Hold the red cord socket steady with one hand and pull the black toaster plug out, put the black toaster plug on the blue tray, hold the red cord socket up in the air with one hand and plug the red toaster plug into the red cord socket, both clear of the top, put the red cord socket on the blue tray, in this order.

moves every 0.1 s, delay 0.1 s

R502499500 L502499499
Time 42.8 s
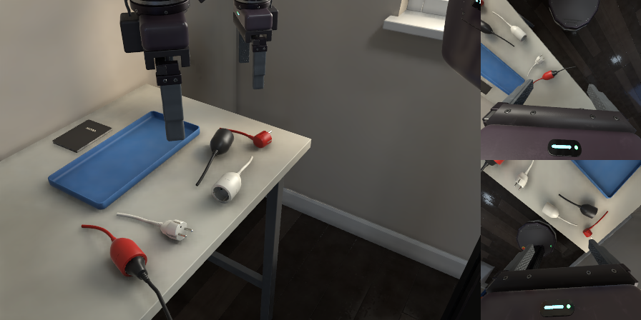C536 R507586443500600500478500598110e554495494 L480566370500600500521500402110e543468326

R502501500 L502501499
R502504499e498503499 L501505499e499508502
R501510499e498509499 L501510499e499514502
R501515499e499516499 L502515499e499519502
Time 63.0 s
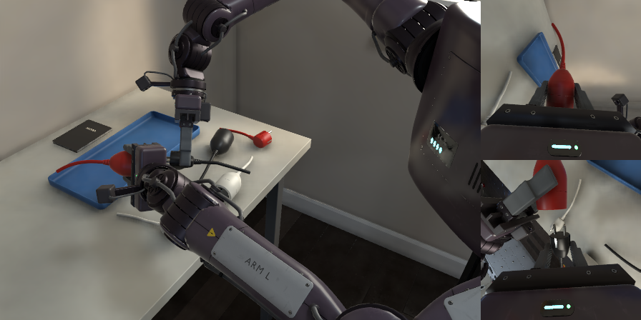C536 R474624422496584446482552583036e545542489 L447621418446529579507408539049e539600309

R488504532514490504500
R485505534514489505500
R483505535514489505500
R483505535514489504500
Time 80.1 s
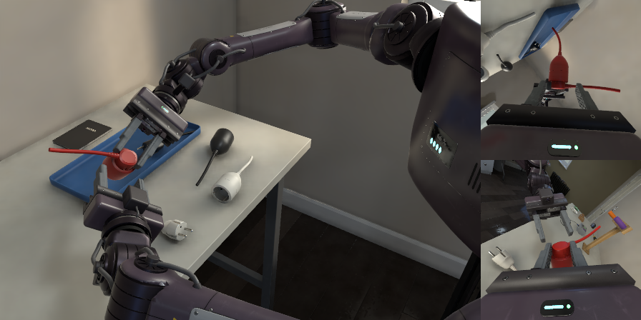C536 R449613408459536416428431505035e551578493 L450612396471504596423439479059e543605304

R489520524516508497500
R489519525516508497500
R489517526516509497500 L502498500
R489516526516509497500
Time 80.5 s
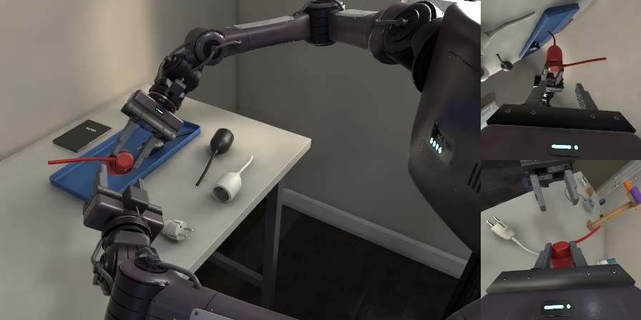C536 R444622419452557433425434498035e549577493 L450612396471504596423439479059e543605304

R490514526516508497500
R491513526516508496500 L502498499
R491512526517508496500
R491510527517508497500
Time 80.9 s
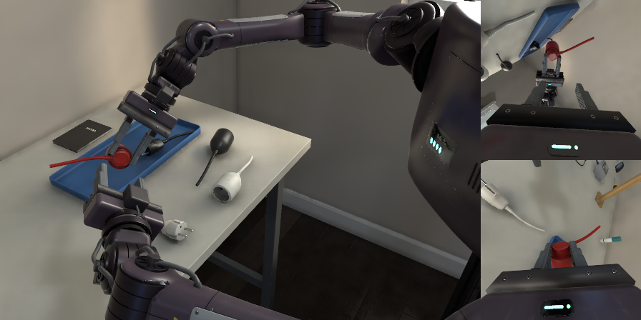C536 R439628430449572452421439493035e545578491 L450612396471504596423439479059e543605304

R492509527516508497500 L503498499501500500500
R493508526515507496500 L503498500
R494507522514506497500
R496507518512505497500
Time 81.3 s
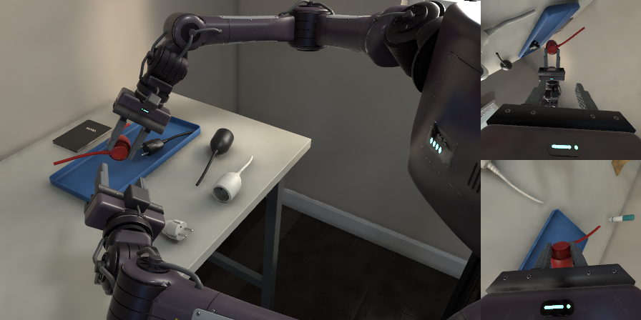C536 R435632441449582476417445488035e540579487 L451612396471503596423440478059e543606304

R498509512508504498500
R499511506504502499500
R500516503502501500500
R501518500
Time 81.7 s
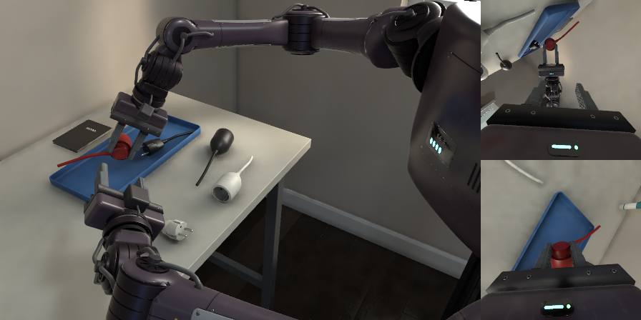C536 R434638445450585484416448487035e538580485 L451612396471503596423440478059e543606304

R502516499
R502511499
R501505499
hold
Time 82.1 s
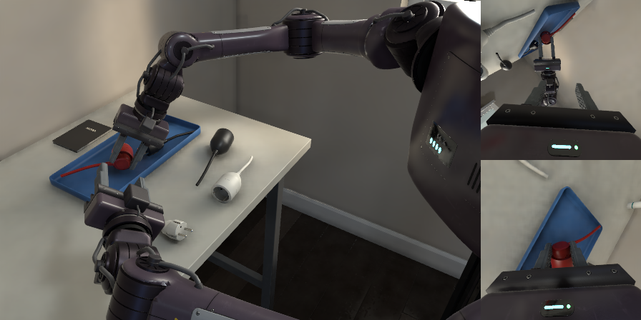C536 R434644445450585484416448487035e538582485 L451612396471503596423440479059e543606304

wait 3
R502498500
R503498500
hold
hold
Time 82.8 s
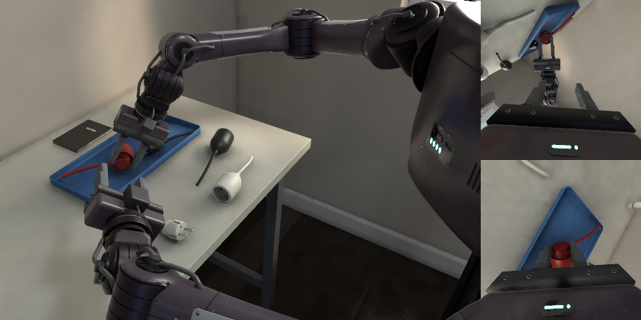C536 R434644445450585484416448487035e538582485 L451612396471503596423440479059e543606304

R501498499
hold
R501499499500500500510
hold
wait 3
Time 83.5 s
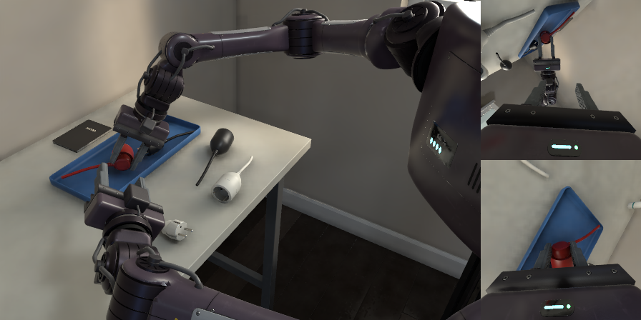C536 R434644445450585484416448487046e538582485 L451612396471503596423440478059e543606304

hold
R503495500
R507490501
R511482502
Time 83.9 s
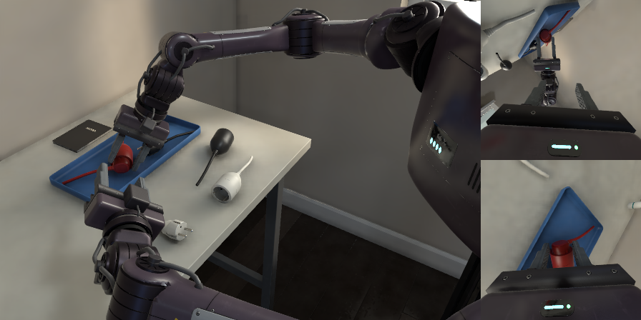C536 R435642445450585484416448487045e539581486 L451612396471503596423440478059e543606304

R516475503
R519467504
R520461504
R517459503
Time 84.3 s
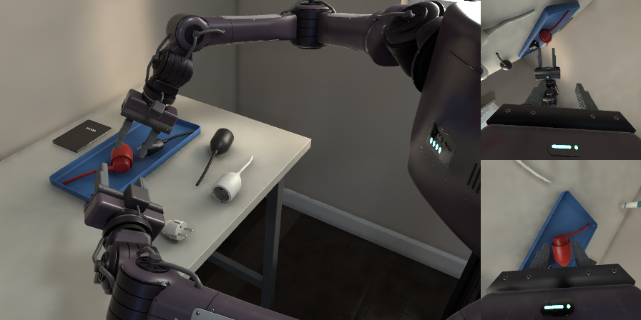C536 R443629447450585484416448487045e544575491 L451612396471503596423440479059e543606304

R513463502
R510471501
R507480501
R504488501
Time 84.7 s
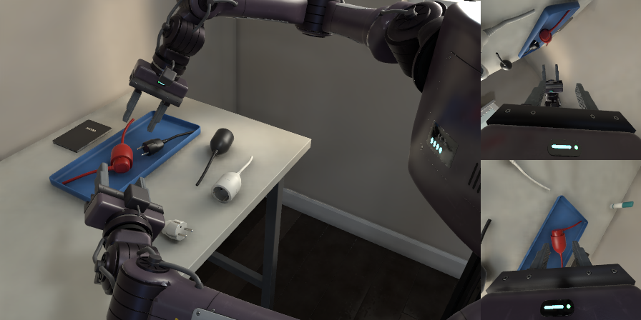C536 R447617448450585484416448487045e546571492 L451612396471503596423440478059e543605304

R502494500
hold
hold
hold
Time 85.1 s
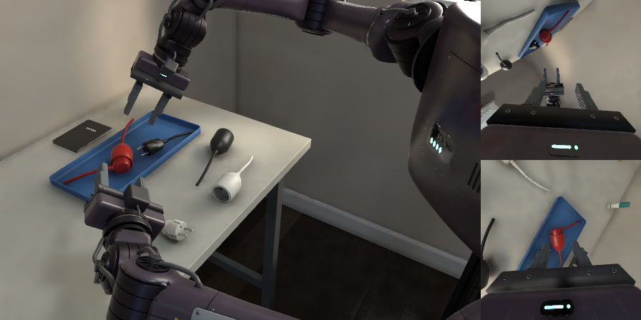C536 R447615448450585484416448487045e546571492 L451612396471503596423440479059e543605304

hold
hold
hold
hold
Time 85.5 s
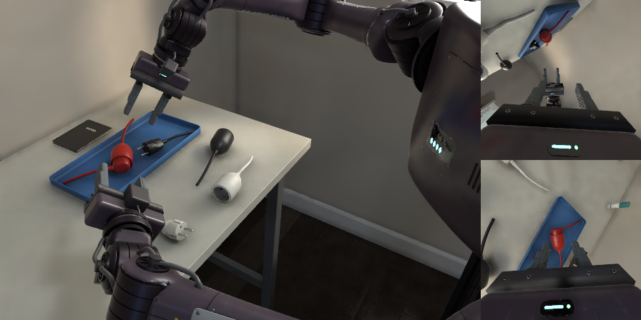C536 R447615448450585484416448487045e546571492 L451612396471503596423440479059e543605304

hold
hold
hold
hold
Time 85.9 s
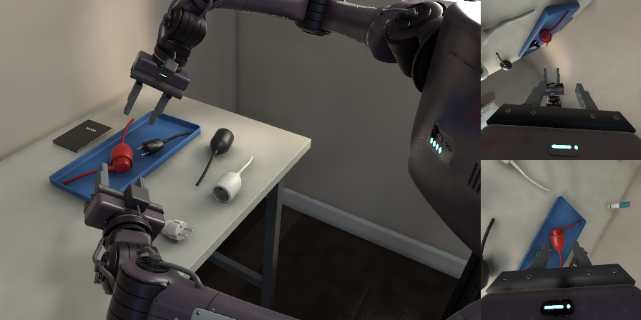C536 R447615448450585484416448487045e546571492 L451612396471503596423440479059e543606304

done
